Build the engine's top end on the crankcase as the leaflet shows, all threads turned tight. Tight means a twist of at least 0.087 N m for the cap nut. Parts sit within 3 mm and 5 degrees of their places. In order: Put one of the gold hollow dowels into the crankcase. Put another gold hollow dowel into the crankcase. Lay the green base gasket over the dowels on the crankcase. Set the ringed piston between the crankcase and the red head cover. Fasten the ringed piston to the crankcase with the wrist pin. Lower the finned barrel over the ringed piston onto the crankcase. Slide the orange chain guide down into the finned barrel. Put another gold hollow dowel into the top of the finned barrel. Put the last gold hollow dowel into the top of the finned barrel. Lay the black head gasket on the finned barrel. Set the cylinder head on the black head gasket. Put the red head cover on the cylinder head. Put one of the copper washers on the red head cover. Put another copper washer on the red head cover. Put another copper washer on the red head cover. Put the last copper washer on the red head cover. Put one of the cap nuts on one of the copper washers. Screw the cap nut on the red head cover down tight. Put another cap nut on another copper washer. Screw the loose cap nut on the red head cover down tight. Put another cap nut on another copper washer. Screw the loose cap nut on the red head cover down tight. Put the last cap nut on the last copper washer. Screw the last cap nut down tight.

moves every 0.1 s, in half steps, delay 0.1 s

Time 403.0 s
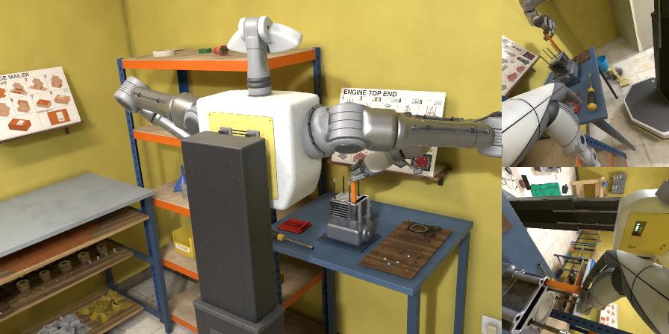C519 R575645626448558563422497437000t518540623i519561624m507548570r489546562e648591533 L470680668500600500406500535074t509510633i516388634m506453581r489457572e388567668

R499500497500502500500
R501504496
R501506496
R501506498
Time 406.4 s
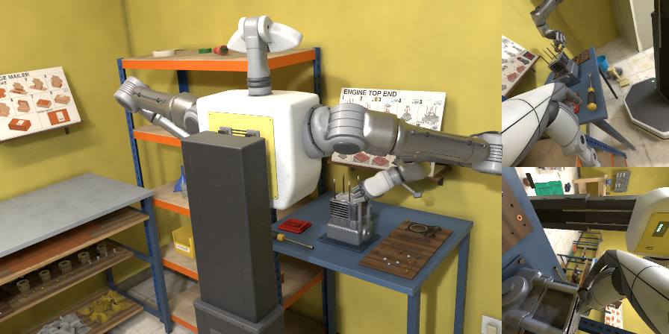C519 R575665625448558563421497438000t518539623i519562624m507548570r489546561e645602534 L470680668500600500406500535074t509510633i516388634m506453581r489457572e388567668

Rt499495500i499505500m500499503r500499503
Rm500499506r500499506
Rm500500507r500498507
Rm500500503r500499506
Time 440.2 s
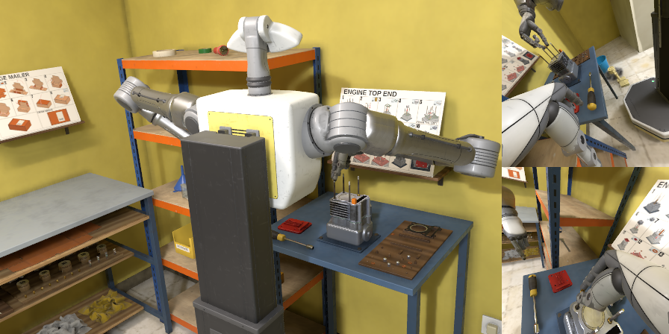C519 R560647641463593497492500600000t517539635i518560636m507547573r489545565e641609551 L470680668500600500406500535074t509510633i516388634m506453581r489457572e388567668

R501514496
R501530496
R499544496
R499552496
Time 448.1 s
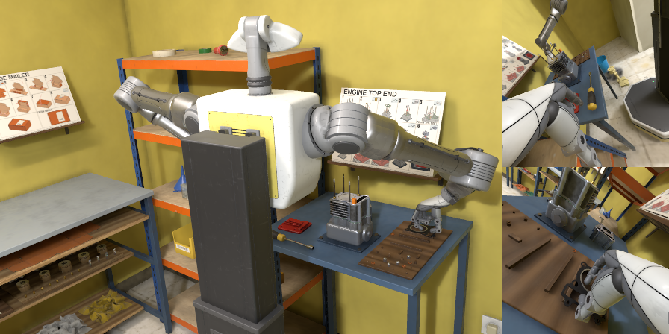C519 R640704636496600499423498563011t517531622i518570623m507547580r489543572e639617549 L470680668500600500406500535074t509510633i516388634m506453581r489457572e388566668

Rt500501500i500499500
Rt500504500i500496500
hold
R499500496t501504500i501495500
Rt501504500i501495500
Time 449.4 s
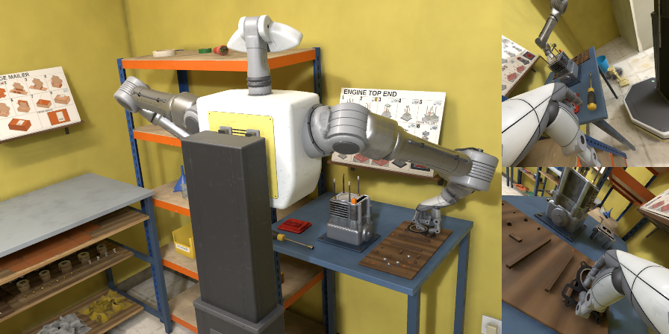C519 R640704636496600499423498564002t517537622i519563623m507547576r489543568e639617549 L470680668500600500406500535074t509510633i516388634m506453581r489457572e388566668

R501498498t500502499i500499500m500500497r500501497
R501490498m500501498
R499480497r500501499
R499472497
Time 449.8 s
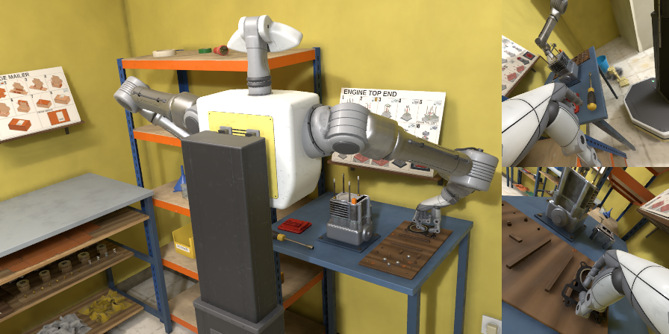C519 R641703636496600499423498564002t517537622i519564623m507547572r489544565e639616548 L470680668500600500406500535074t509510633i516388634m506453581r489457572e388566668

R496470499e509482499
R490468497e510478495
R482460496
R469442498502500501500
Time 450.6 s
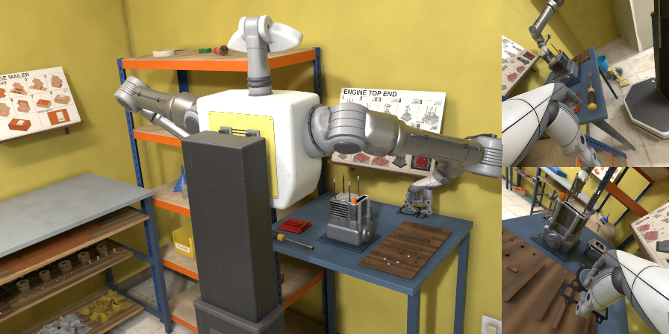C519 R631683636497600499423498564002t518537622i519564623m507548572r489545564e644604540 L470680668500600500406500535074t509510633i516388634m506453581r489457572e388566668

R449414496501500503500t500503499
R449414496t500504499i501497499m500500499r500501499
R446412497t500504499
R442418496501502503500t500504499m500500498r500501498
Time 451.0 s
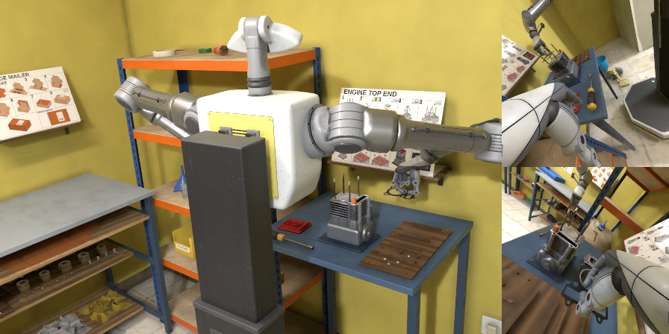C519 R618661636497600501423497564002t518538622i519564623m507548572r489545564e648592536 L470680668500600500406500535074t509510633i516388634m506453581r489457572e388566668

R438430497t500504499i500496499m500500498e504466499
R430446496t500504499e503472509
R422458495501500503500
R413472495t500504499i501495498
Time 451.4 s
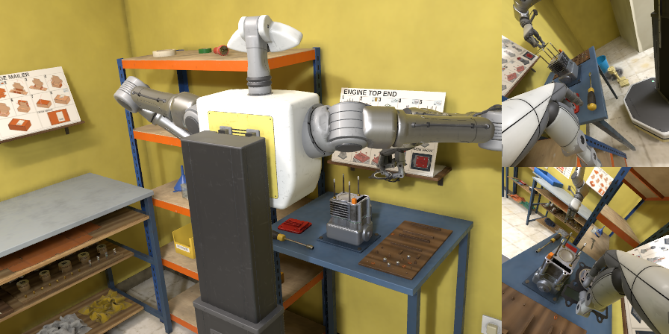C519 R604647635496600501424496564001t518538622i519563624m507548570r489546562e648586537 L470680668500600500406500535074t509510633i516388634m506453581r489457572e388567668

R407484495
R407494495
R413498495502500501500
R437498494
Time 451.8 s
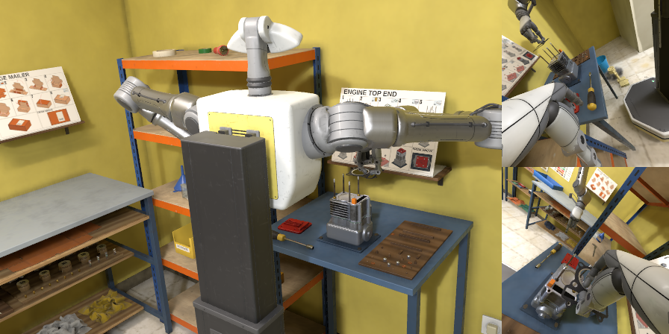C519 R584644635496600502424496565001t518538622i519563624m507548570r489546562e648589543 L470680668500600500406500535074t509510633i516388634m506453581r489457572e388566668

R462498494501500503500
R480498496i500496498
R490500497t500503499i500497499m500500501r500500501
R497500497502500501500m500500502
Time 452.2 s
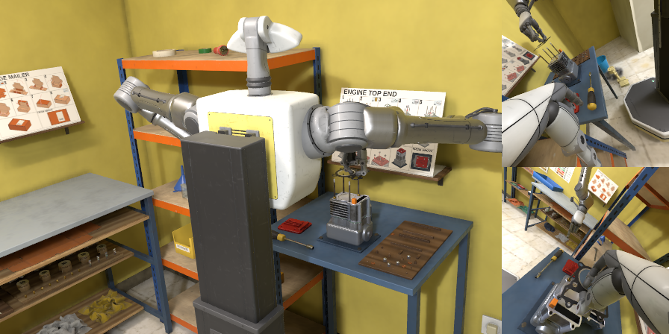C519 R576644634495600502424495565001t518538622i519563624m507548570r489546562e647591545 L470680668500600500406500535074t509510633i516388634m506453581r489457572e388566668

Rm500500503r500499502
hold
hold
R501500498499504504500
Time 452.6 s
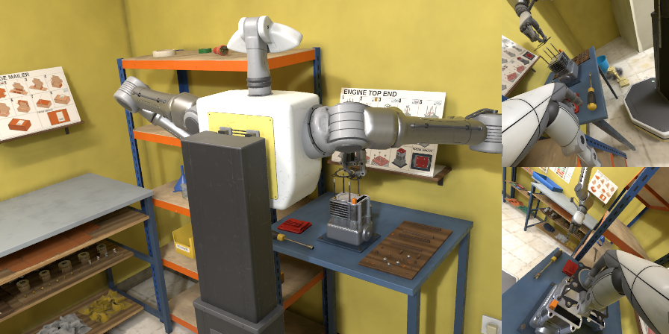C519 R576644635495600503424494565001t518538622i519563624m507547573r489545564e647591545 L470680668500600500406500535074t509510633i516388634m506453581r489457572e388566668

R501502498496506505500
R501504498494508506500
R501504498496508507500
R503504499496508507500
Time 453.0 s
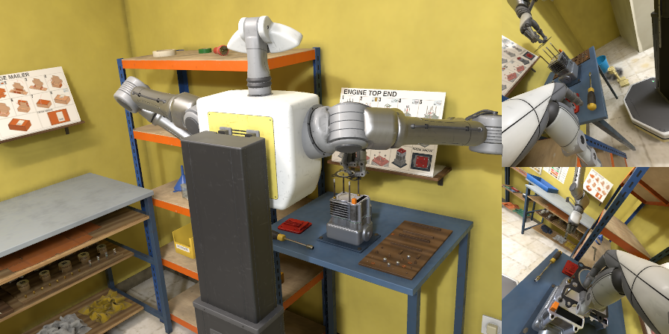C519 R575645635490600500428493569001t518538622i519563624m507547573r489545564e647592545 L470680668500600500406500535074t509510633i516388634m506453581r489457572e388566668

R503506497496508507500
R501510496
R499514497
R499514497500500500500
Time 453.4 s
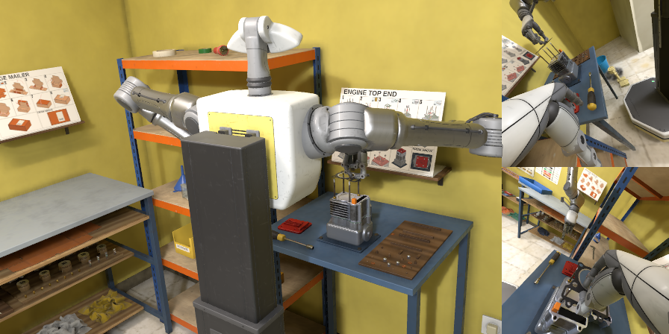C519 R576648635487599498431492572001t518538622i519563624m507547573r489545564e647594544 L470680668500600500406500535074t509510633i516388634m506453581r489457572e388566668

R501508498
R501504498
hold
R499500497
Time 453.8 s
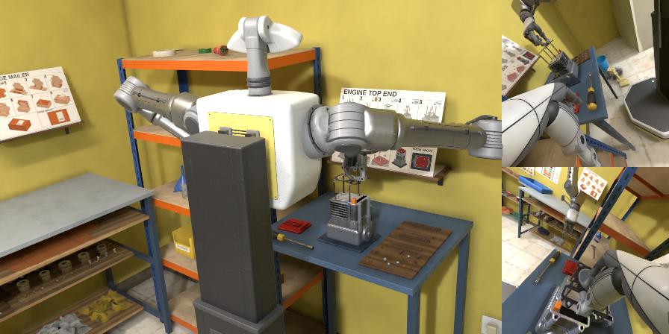C519 R576649635487599498431492572001t518538622i519563624m507547573r489545564e646595544 L470680668500600500406500535074t509510633i516388634m506453581r489457572e388566668

R499500497
R499502496
R500500494
R502500494
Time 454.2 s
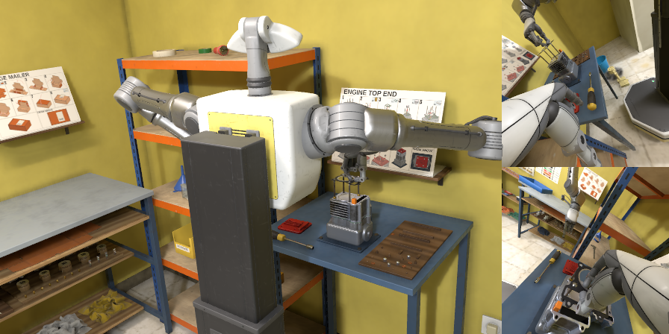C519 R575650635487599498431492572001t518538622i519563624m507547573r489545564e646595544 L470680668500600500406500535074t509510633i516388634m506453581r489457572e388566668

hold
R503502497
hold
R501500498
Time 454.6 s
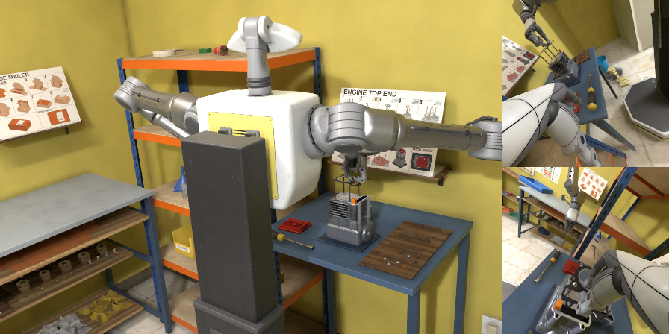C519 R576650635487599498431492572001t518538622i519563624m507547573r489545564e646596544 L470680668500600500406500535074t509510633i516388634m506453581r489457572e388566668

R498500499
R499504497
R499506497
R499506497
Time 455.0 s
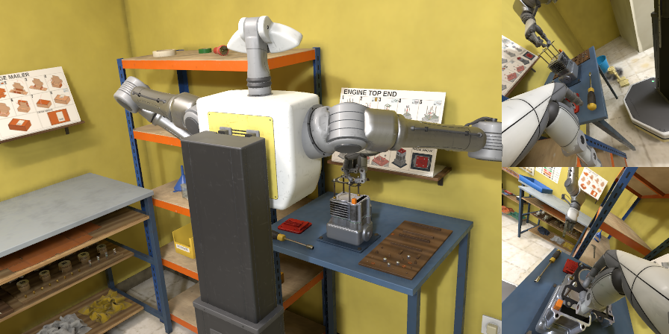C519 R576651635487599498431492572001t518538622i519563624m507547573r489545564e646596544 L470680668500600500406500535074t509510633i516388634m506453581r489457572e388566668

R499506496
R499504496
hold
hold
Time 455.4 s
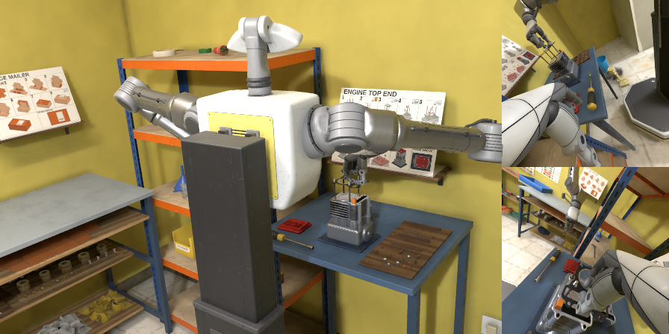C519 R576652635487599498431492572001t518538622i519563624m507547573r489545564e646597544 L470680668500600500406500535074t509510633i516388634m506453581r489457572e388566668

R501500496
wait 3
R499502497503500497500
R499508497505500491500
R497510495506500489500
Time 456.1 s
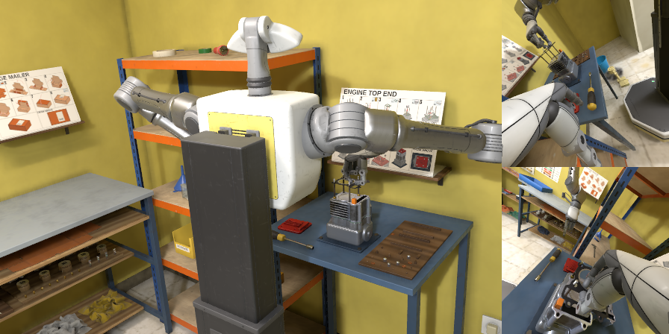C519 R576653635489599499431493572001t518538622i519563624m507547573r489545564e646598544 L470680668500600500406500535074t509510633i516388634m506453581r489457572e388566668

R497510495508500490500
R497510495509498490500
R497512495508500490500
R499522497505500491500
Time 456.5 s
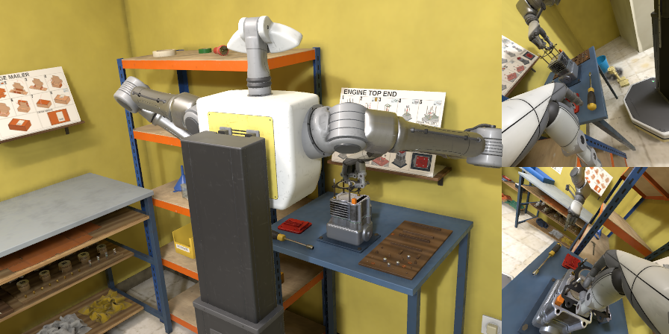C519 R575656635497600504430495571001t518538622i519563624m507547573r489545564e645602543 L470680668500600500406500535074t509510633i516388634m506453581r489457572e388566668

R501530498504500495500
R501530496
R501524496
R499514497
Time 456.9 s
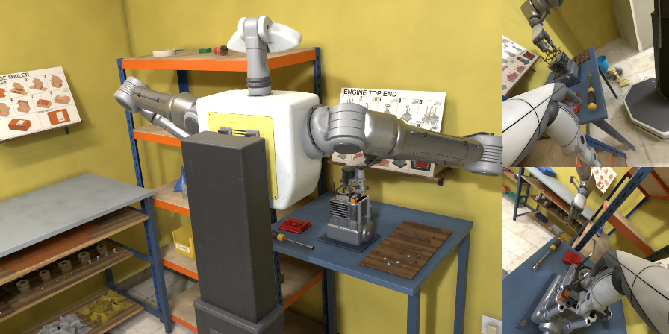C519 R576662635500600506430496571001t518538622i519563624m507547573r489545564e644607542 L470680668500600500406500535074t509510633i516388634m506453581r489457572e388567668

R499508497t500503499r500500501
Rt500503499
Rt500503499
R501498496t500503499
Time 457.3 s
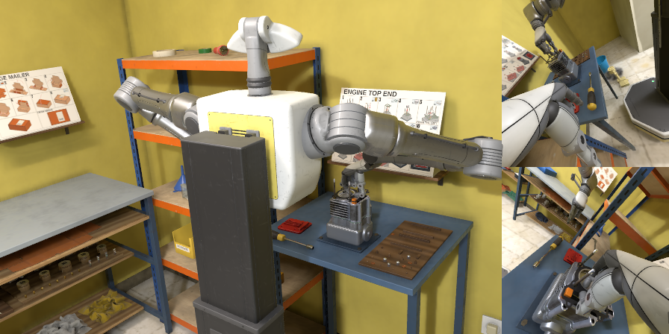C519 R575664635500600506430495571001t518538622i519563624m507547573r489545565e643608542 L470680668500600500406500535074t509510633i516388634m506453581r489457572e388567668

Rt500503499
Rt500503499
hold
R501500498t500503499
R501504498499500502500t500503499r500500499
R501508498t500503499
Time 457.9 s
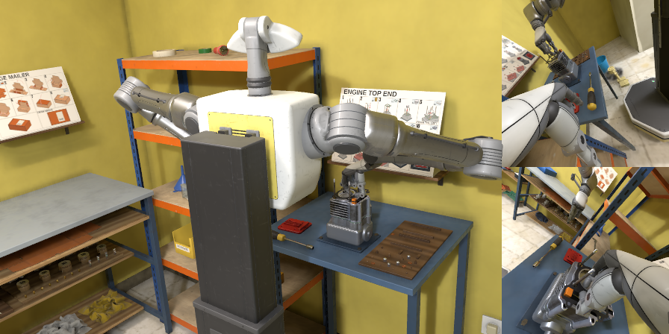C519 R575664635500600506430495571001t518538622i519563624m507547573r489545565e643608542 L470680668500600500406500535074t509510633i516388634m506453581r489457572e388567668

R501510498499500502500t500503499
R501508498
R499506497
R499504497
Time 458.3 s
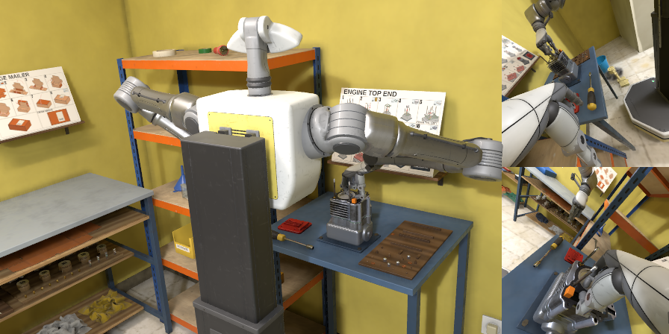C519 R575666635499600506430495571001t517537622i519563624m507547573r489545564e643609542 L470680668500600500406500535074t509510633i516388634m506453581r489457572e388567668

R501504498
Rt500505499i501497499m500500499
Rt500505499i501496499r500501499
Ri501496498m500500498
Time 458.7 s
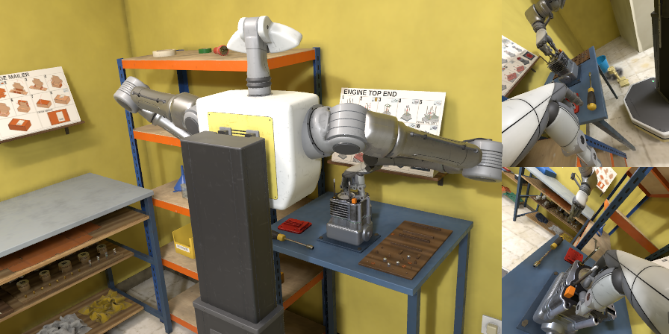C519 R575666635499600506430495571002t517537622i519562624m507548572r489545564e643609542 L470680668500600500406500535074t509510633i516388634m506453581r489457572e388567668

Rr500501498
Rm500501498
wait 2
R501506498
hold
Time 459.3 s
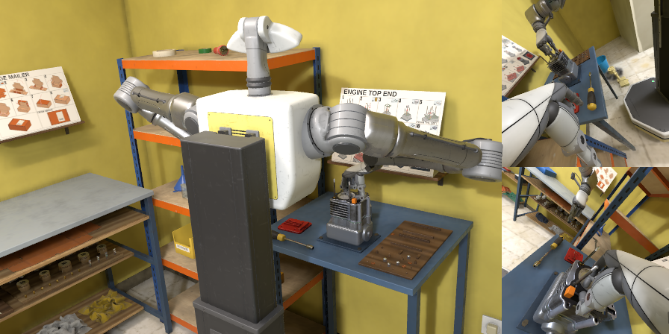C519 R575666635499600506430495571002t518538622i519562623m507548570r489546562e643609542 L470680668500600500406500535074t509510633i516388634m506453581r489457572e388567668

R501506498
hold
R499504497t500503499i500499500
hold
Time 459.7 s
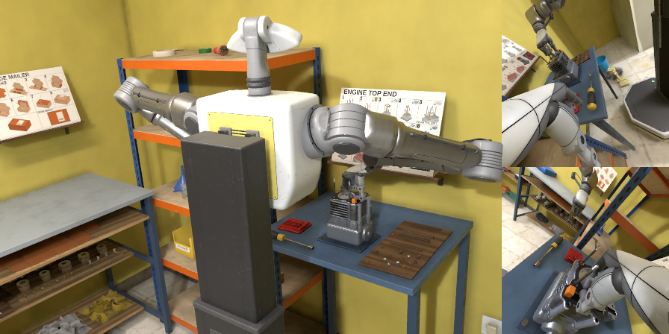C519 R575667635499600506430495571000t518541621i520559621m507548570r489546562e643609542 L470680668500600500406500535074t509510633i516388634m506453581r489457572e388567668

hold
R499502496t500501500i500499500
R500502494
hold
Rt500501500
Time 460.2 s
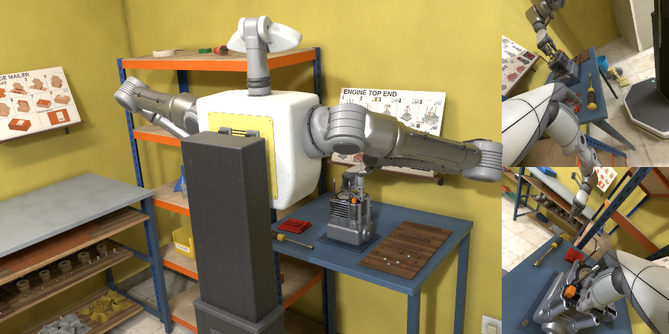C519 R575667635499600506430495571000t518542621i520558621m507548570r489546562e643609542 L470680668500600500406500535074t509510633i516388634m506453581r489457572e388567668

R502504494
hold
hold
R503504497
hold
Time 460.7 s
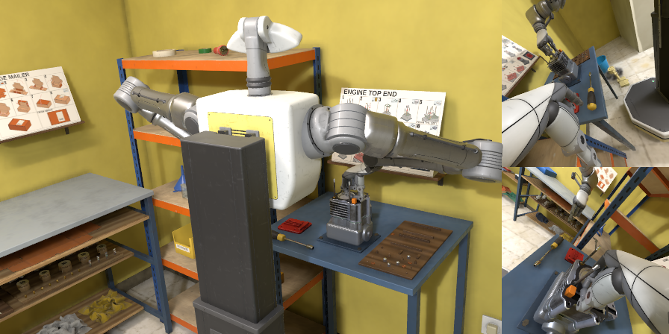C519 R575667635499600506430495571000t519543620i520558621m507548570r489546562e643609542 L470680668500600500406500535074t509510633i516388634m506453581r489457572e388567668

hold
R501504498
hold
hold
hold
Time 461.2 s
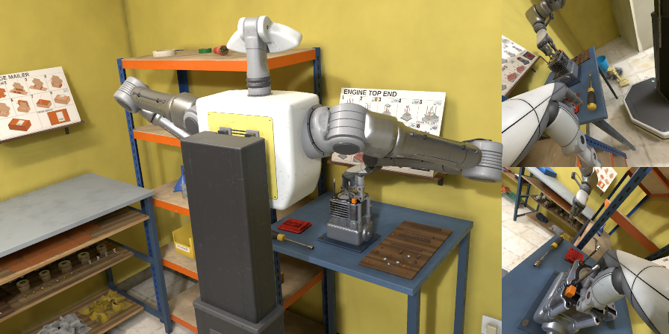C519 R575667635499600506430495571000t519543620i520558621m507548570r489546562e643609542 L470680668500600500406500535074t509510633i516388634m506453581r489457572e388567668

hold
hold
hold
R501498498
hold
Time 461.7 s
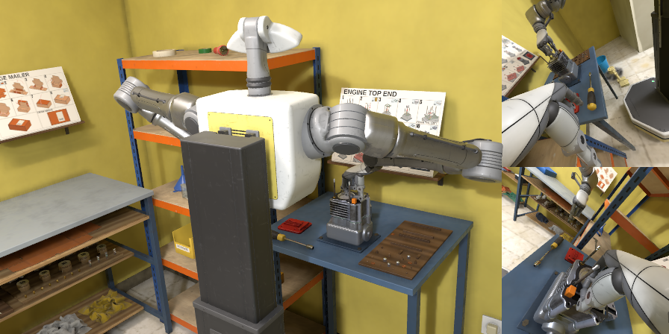C519 R575667635499600506430495571000t519543621i520558621m507548570r489546562e643609542 L470680668500600500406500535074t509510633i516388634m506453581r489457572e388567668

hold
hold
hold
hold
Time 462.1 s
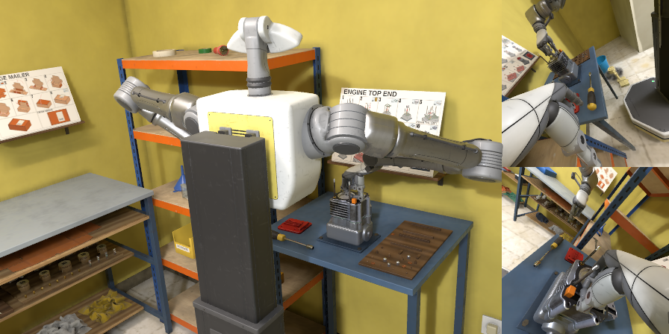C519 R575667635499600506430495571000t519543621i520557621m507548570r489546562e643609542 L470680668500600500406500535074t509510633i516388634m506453581r489457572e388567668

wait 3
Rm500499501
Rt499497501i499504502m500498504r500499502
Rt499493501i499508502m500498508r500498507
Rt498492501i498510502m500500505r500499505
Rt498490502i498510503m500500503r500499504
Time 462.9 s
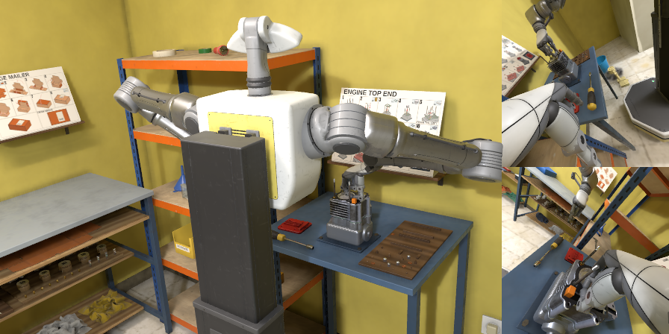C519 R575667635499600506430495571000t518542621i519560622m507546575r489544566e643609542 L470680668500600500406500535074t509510633i516388634m506453581r489457572e388567668

Rt498492502m499500502r500500504
Rt499491502i500501500m499500502r500500504
Rm500500502r500500505
R504496495t498491502m500500502r500499504
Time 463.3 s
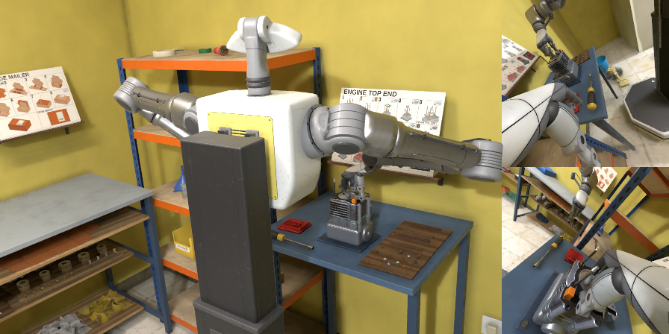C519 R575667635499600506430495571003t518538621i518568624m507546578r489544570e643609542 L470680668500600500406500535074t509510633i516388634m506453581r489457572e388567668

R504490495t498490502m500501502r500499501
R504482495r500500499
R501472496t500499500r500500498
R501458498t501504499r500500498
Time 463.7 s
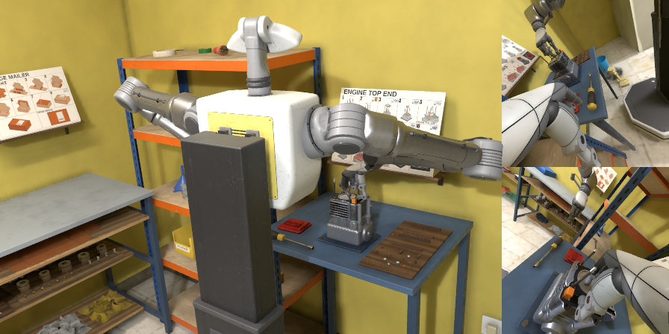C519 R575664635499600506430495571013t516528623i518568624m507547580r489543573e644607542 L471680668500600500406500535074t509510633i516388634m506453581r489457572e388567668

R501442498t501506499
R499434497
R501432498
R501442498
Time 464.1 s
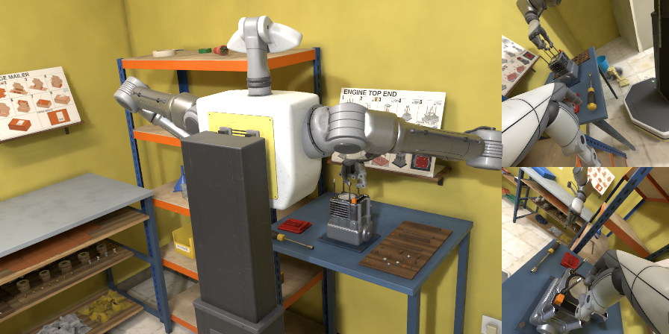C519 R575652635499600506430495571008t517534622i518568624m507547580r489543571e646598543 L470680668500600500406500535074t509510633i516388634m506453581r489457572e388567668

R499462496
R499478496
R501488498
R501494498
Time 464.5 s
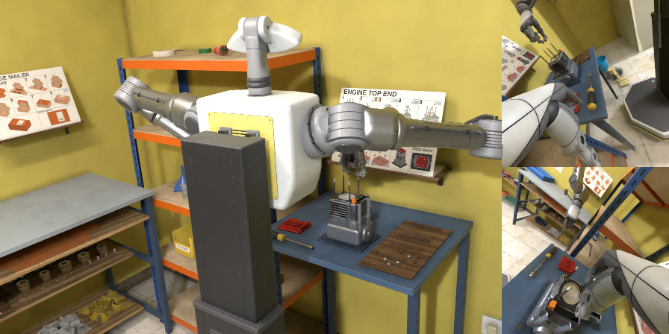C519 R575644635499600506430495571007t517534622i518568624m507547580r489543571e647594544 L470680668500600500406500535074t509510633i516388634m506453581r489457572e388567668

hold
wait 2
Rt500498501i499503501m500500501
Rt497485509i499520505m499503511r500501506
Rt493463512i498547501m498528535r498512531
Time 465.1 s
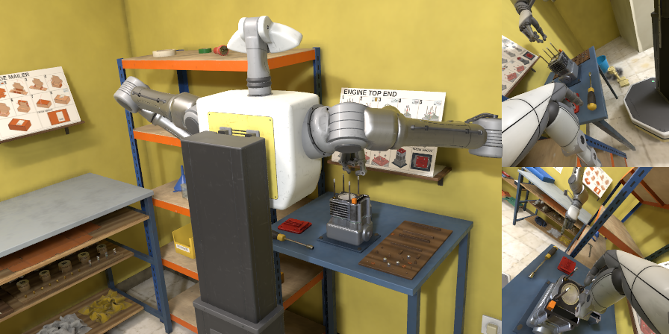C519 R575644635499600506430495571009t517533623i518570624m507547580r489543571e647594544 L470680668500600500406500535074t509510633i516388634m506453581r489457572e388566668

Rt491444502i501559493m497571539r496552549
Rt492441483i505546488m499588520r498588535
Ri504529487m501569498r500583510
Rt498480486i506515491m503531490r503548491
